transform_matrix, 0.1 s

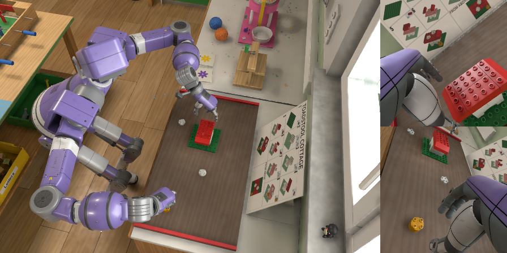R 460 -363 130, 0 0 -100, 43 90 0, 44, tips 15 17 124, 24 76 125, 6 76 125, -10 40 66. L 523 88 112, -1 -3 -100, -99 13 1, 52, tips 15 -3 124, 15 -95 126, 6 -44 75, -10 -40 66. Base. Camera 664 -801 1290, -13 56 -81, 97 24 0
right matrix: -0.904 0.427 -0.001 0.460 0.427 0.904 0.002 -0.363 0.002 0.001 -1.000 0.130; gripper: 0.044; thumb: 0.015 0.017 0.124; index: 0.024 0.076 0.125; middle: 0.006 0.076 0.125; ring: -0.010 0.040 0.066
left matrix: -0.129 -0.991 -0.014 0.523 -0.991 0.130 -0.025 0.088 0.027 0.010 -1.000 0.112; gripper: 0.052; thumb: 0.015 -0.003 0.124; index: 0.015 -0.095 0.126; middle: 0.006 -0.044 0.075; ring: -0.010 -0.040 0.066
base: 0.000 0.000 0.000

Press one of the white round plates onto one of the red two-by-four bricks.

right matrix: -0.904 0.427 -0.001 0.460 0.427 0.904 0.001 -0.363 0.002 0.000 -1.000 0.130
left matrix: -0.292 -0.957 -0.005 0.504 -0.956 0.292 -0.023 0.090 0.024 -0.001 -1.000 0.109; gripper: 0.038; thumb: 0.015 -0.013 0.110; index: 0.015 -0.084 0.117; middle: 0.006 -0.043 0.075
